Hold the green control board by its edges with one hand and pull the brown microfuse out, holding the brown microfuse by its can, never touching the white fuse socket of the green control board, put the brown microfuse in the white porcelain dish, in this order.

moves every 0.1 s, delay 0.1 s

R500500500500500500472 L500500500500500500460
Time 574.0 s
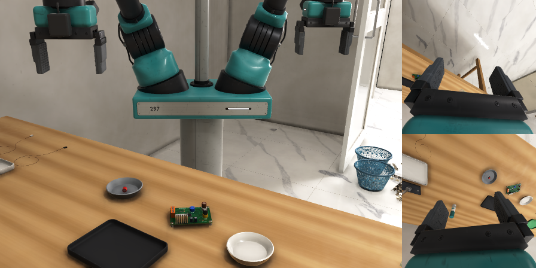C520 R441534425500600501600500501094 L570534475499600500600501501094

R502502499500502499500 L498501497500498501460
R504504497501504498500 L494503493499494503460
R509508492502509496500 L488506485498488506460
R514512488503514493500 L481509478498482508460
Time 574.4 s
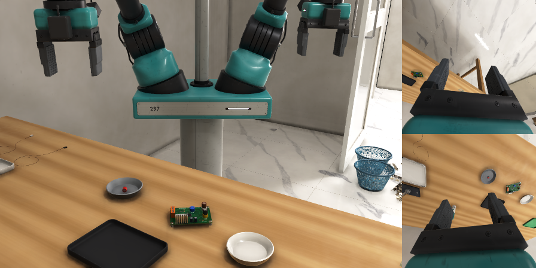C520 R443535424504600502600496494066 L567536472495600498599505510067

R518516485504517491500 L475512471498477511460
R520519482505521490500 L470514465498472514460
R522520481507522489500 L469515462499469515465
R524521480508523488500 L467516460500468515500
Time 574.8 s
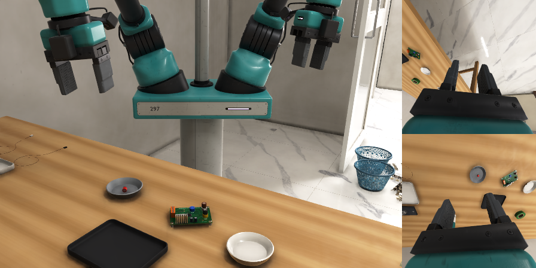C520 R453544415522597508590483460066 L554542455477597490581525553027

R524521481508522488500 L468516461501468516500
R524522481508522488500 L467517460502468517500
R524521482508521488500 L468516461502468516500
R523521481509520488500 L468516462503468516500
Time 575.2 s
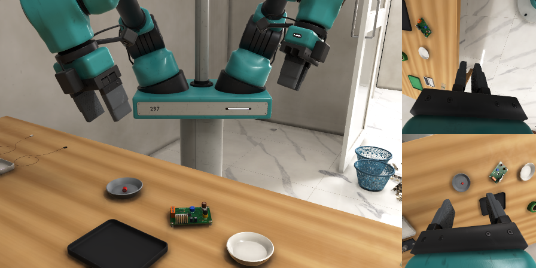C520 R464553407541591510569476431066 L540550438462590478540537584014

R523521482510519488500 L468517462504469517500
R524522481510519487500 L468518461504469518500
R524522482511518487500 L468518461505469518500
R524523483511517487500 L469519462505469519500
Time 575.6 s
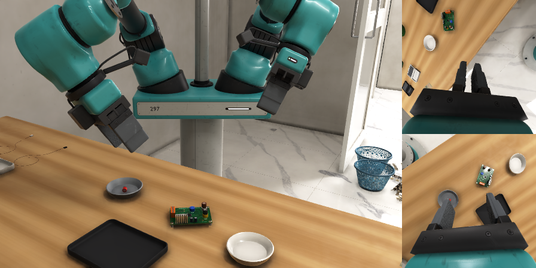C520 R473561400557581510546479414066 L528557423454582466494535593014

R523522484511516487500 L470519464505470519500
R522522485511515487500 L471520465506471518500
R520521488511513488500 L473519470506474517500
R518519490510511489500 L476519474506477516500
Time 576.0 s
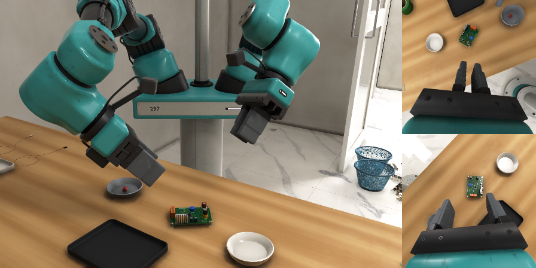C520 R483571394573568509522488403066 L515565409451573453448519583014

R515516493508509491500 L480518479505481513500
R512514496507507493500 L484517485504484510500
R509510498506505495500 L489513491503488508500
R505508499504503496500 L494509495503493505500
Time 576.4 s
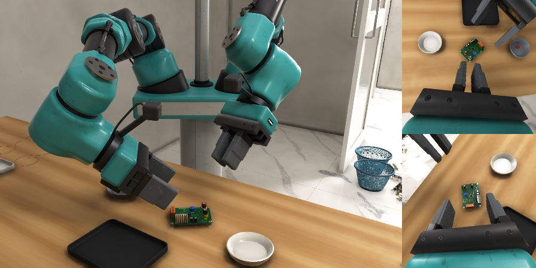C520 R489577392581559508511498401066 L508572402452569445427504569014

R503504499502502497500 L497506497502496503500
R501503500 L498503499
L500501500500499501500
hold
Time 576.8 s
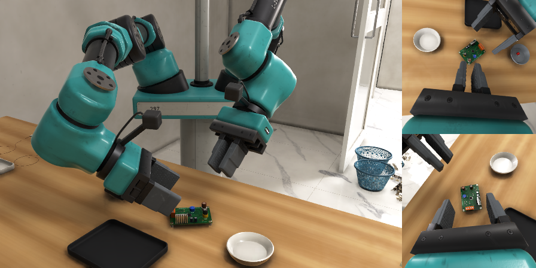C520 R489578392582556507509500400066 L508574401452568445424500566014

hold
R501500500500500500494 L499500500
R504502500 L497502498
R507505500 L495505496
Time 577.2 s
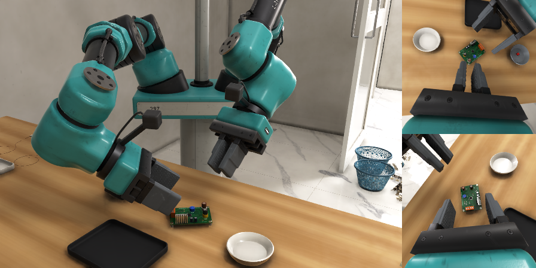C520 R490578392582556507509500400060 L507574401452568445424500566014

R509509500 L493510494
R509512500 L490513492
R507513500 L488514490
R503512500500499500500 L488514490
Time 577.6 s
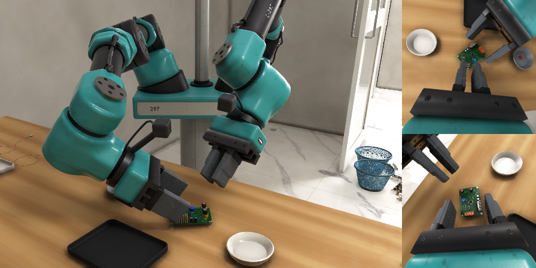C520 R494583392582556507509500400060 L503580397452568445425500566014

R501508500 L491511492500499500500
R500504500 L493509494
R500501500 L496505496
hold
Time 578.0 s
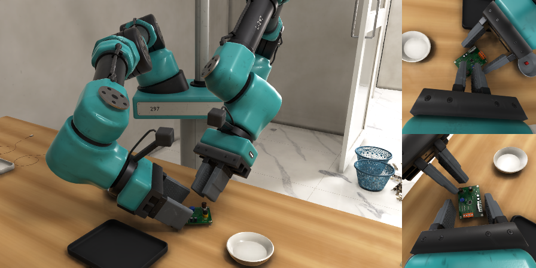C520 R494585392582556508510500400060 L500584395452568445424500565014

L500500499
R500499500500500500478
hold
hold
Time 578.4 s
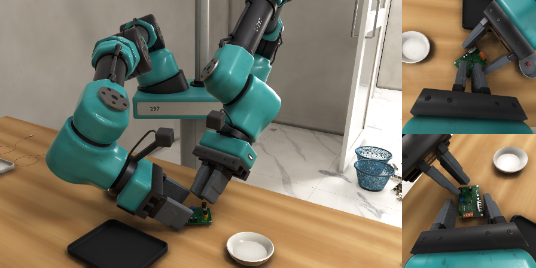C520 R494585392582556508510500400049 L500584395452568445424500565014

hold
hold
hold
R500503500 L499501498
R500506500 L497503497
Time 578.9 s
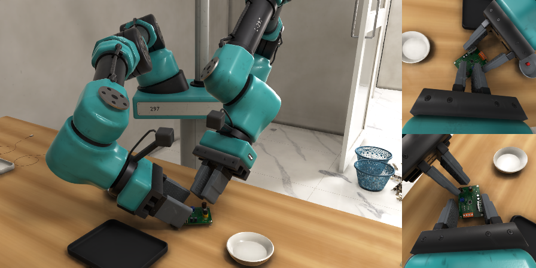C520 R494585392582556508510500400049 L500584394452568444424500565014

R500508500 L497503498
R500509501 L498503499
R500510501
L500501499
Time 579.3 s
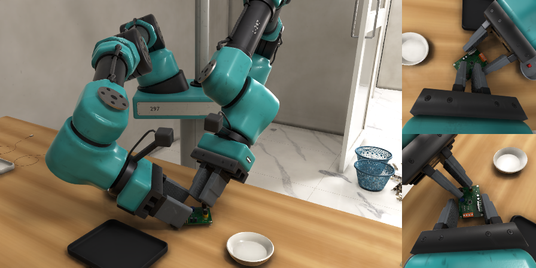C520 R494585392582556508510500400049 L499585394452568445424500565014

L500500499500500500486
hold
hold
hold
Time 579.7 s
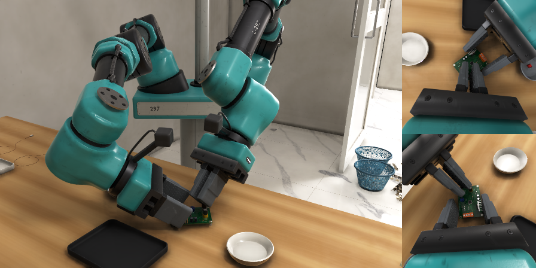C520 R494585392583556508510500400049 L499585393452568445424500565007

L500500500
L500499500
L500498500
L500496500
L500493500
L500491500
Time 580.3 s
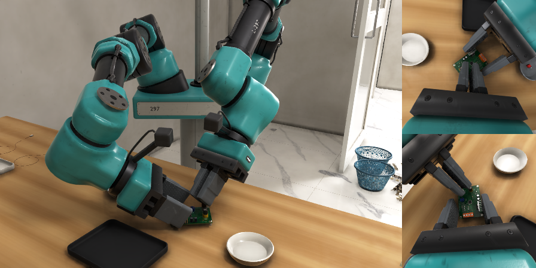C520 R494585392583556508510500400049 L499583393452568444424500565007

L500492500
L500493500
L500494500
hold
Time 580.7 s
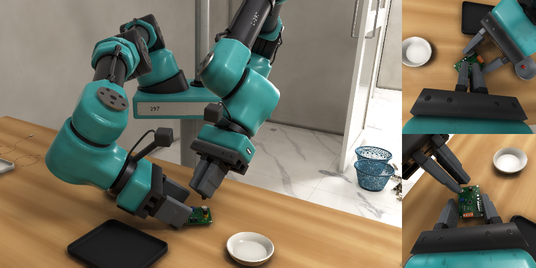C520 R494585392583556508510500400049 L499580394452568445424500565008

hold
hold
hold
R500509501 L503497495
R500507500 L507493489500500499500
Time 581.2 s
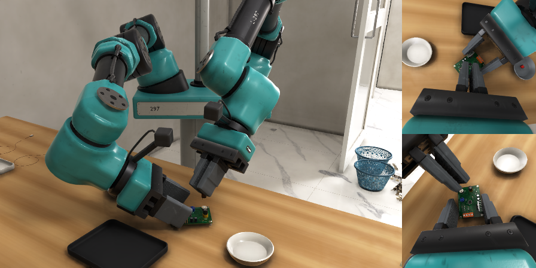C520 R494585392583556508510500400049 L499579393452568445424500565007

R500505500 L512491481
R500503501 L515491475501500499500
R500502501 L517492471
L518493469
